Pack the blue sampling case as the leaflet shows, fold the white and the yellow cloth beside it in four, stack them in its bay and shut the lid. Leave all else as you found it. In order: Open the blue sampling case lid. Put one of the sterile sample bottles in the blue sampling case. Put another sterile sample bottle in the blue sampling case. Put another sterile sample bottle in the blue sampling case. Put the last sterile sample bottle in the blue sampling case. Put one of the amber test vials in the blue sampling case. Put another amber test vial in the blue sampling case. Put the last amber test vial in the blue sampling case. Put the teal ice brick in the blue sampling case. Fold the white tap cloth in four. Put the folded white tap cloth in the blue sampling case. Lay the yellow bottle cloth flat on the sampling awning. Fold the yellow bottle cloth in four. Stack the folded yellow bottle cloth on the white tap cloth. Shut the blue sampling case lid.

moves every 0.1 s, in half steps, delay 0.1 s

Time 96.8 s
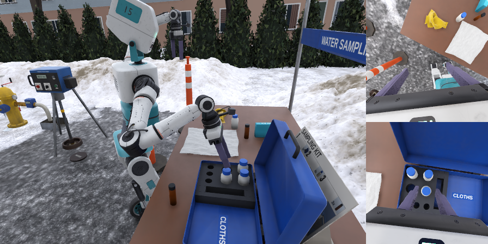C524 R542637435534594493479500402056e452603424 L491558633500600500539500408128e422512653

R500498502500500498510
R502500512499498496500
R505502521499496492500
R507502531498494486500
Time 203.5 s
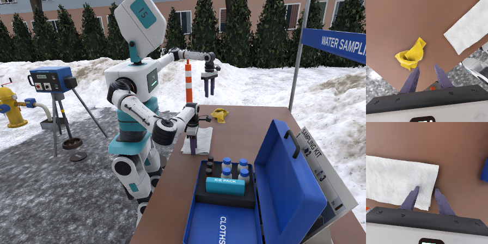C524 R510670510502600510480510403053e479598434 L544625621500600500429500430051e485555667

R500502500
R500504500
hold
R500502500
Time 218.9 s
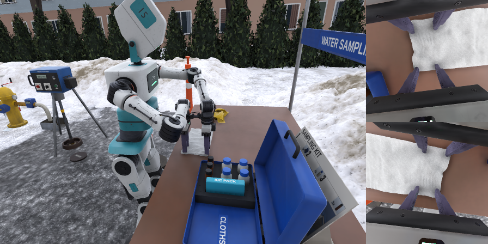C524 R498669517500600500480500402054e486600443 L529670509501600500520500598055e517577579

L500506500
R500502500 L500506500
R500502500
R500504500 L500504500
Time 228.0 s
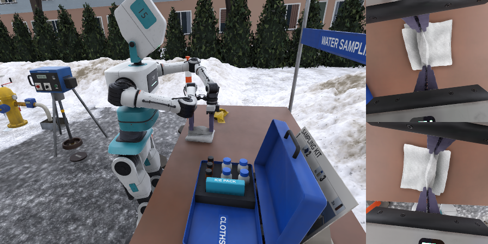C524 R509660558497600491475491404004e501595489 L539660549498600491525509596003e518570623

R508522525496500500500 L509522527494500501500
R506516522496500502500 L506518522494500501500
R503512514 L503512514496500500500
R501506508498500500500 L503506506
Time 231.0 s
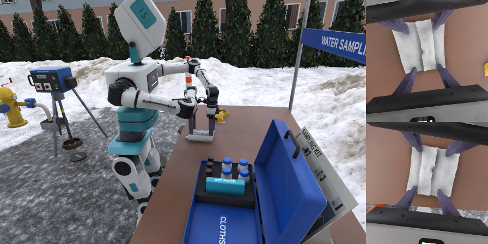C524 R510665564499600498475498403070e500597490 L541665555500600498525502597070e518572624

R502502504514500497500 L500502502514500497500e505486471
R502504504512500497500 L500504504514500497500
R500506504512500497500 L501506506514500497500
R501508506514500497500 L501508508512500497500
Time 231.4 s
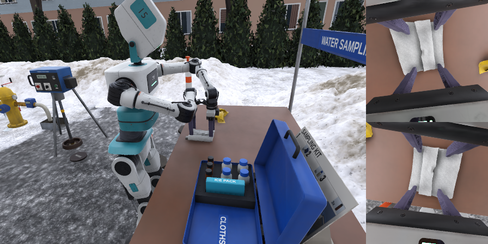C524 R510666564502600508475508403070e499599484 L541666556502600508525491596070e520570617

R503506508514500497500 L503506510510500497500
R506502522e494514503 L506502522508500497500
R509500533502500500500 L509500533
R510500539 L510500539
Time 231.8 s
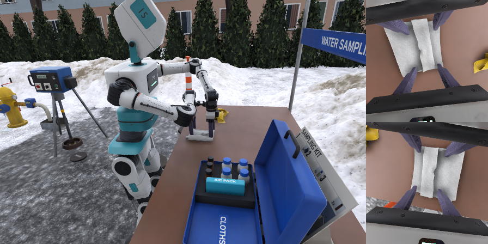C524 R511667567504598517476517405070e498602481 L541667559505599516525483595070e520570614

R510498539502500498500 L510498539502500500500
R510492539506500497500 L509492537504500500500
R511486537508500497500 L509486537506500499500
R511482537510500497500 L511482537510500497500
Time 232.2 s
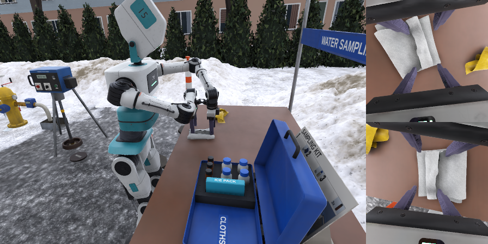C524 R513666575505598518476519405070e498602489 L544666567505598518524481595070e519569620

R509478537512500497500 L511480535512500497500
R509476533512500497500 L509478533512500497500
R509476531510500497500 L509476533510500497500e496474504
R509474527506500497500 L507472530508500497500e495474509
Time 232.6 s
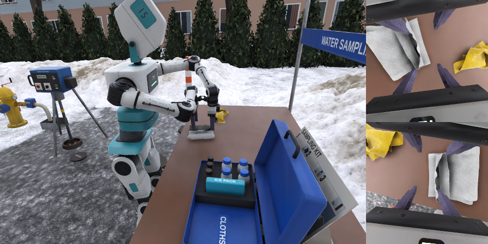C524 R515662583507596526476527407070e498601492 L546662575507596525524474593070e518566623

R506470524506500499500 L506470522506500499500
R503472516 L503474514
R503476508 L503476508
R500480504 L500480502
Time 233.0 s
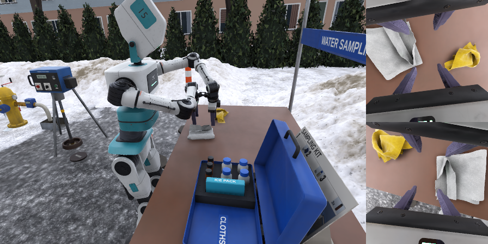C524 R517656588507595530476531408070e499598494 L547656580508595529524470592070e517561625

R500484500 L500484500
L500492500
hold
L500500500
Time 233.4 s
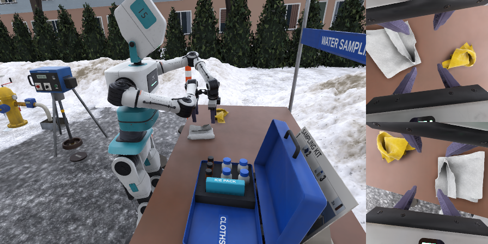C524 R517652589507595530476531408070e499597495 L547652581508595529524470592070e517560626

hold
R500500498500500498472 L500498502
R501500488496500500500 L503492508496500500500
R504498476492498501500 L506484518494500501500
R506498459488494501500 L507474530490500503500
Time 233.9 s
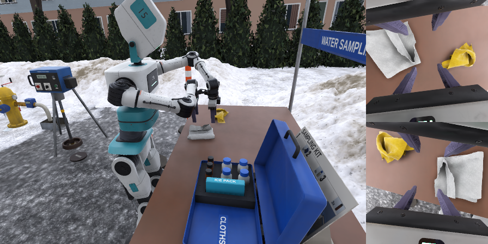C524 R517652588508595529476530408070e500596494 L548652581508596528524471593070e516559627

R505500447486490501500 L509468537488500503500
R507500441484490501500 L512466543486500503500
R509500441482492504500 L512468547486500503500
R511500441482492504500e503492488 L513472549486500505500e465494555
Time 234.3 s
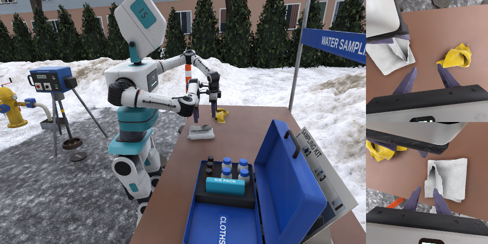C524 R518652577505598520482521404042e501594490 L550645589506598520524479595070e511558639

R511502443482490502500 L513474551486500505500e466494549
R511508443484490501500 L513478553488500503500
R511514443488492503500 L513482555490500503500
R511520449492494503500 L511484555492500503500
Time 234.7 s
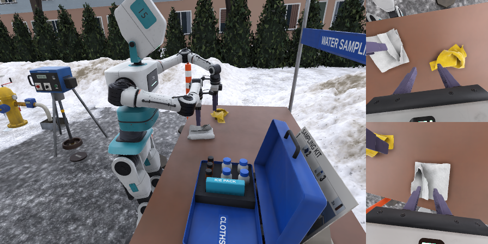C524 R521653564503600507488508401042e502592486 L552639601503600509525490596070e503557651

R512530453492494503500 L511484555492500503500
R509540467492494501500 L509486557494500503500
R506546481492496501500 L507490556494500501500
R501540492 L506494544494500501500
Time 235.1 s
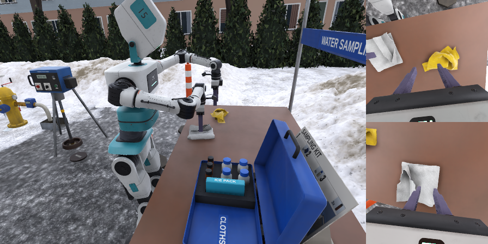C524 R523659554501600502493502400042e501593481 L555636613501600503525497597070e497559659

R500530498 L505496532
R500516500 L503498516
L500500504500500500500
hold
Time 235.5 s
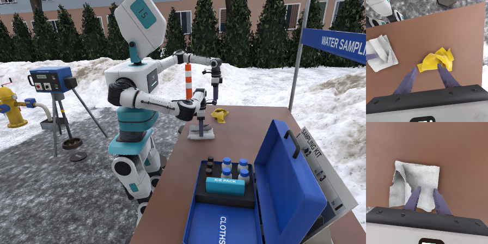C524 R524666553500600499494500400042e500596482 L556635620501600500525500597070e493560662

hold
R500506500
R502512502
R502516502502498502500
